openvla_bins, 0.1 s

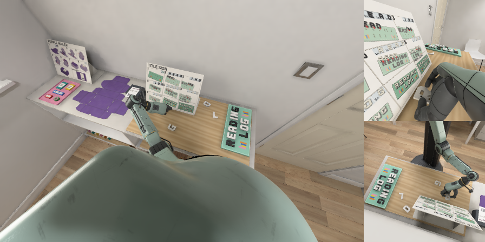R -135 -94 920, 10 5 99, 98 18 -11, 19, tips 23 29 129, 23 82 130, 8 53 84, -13 49 74. Base. Head 41 58. Camera 792, 0 -52 -85

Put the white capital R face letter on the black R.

138 132 123 128 123 122 10 128 129 128 128 128 128 128 128 126 128 129 127 128 128 128 128 128
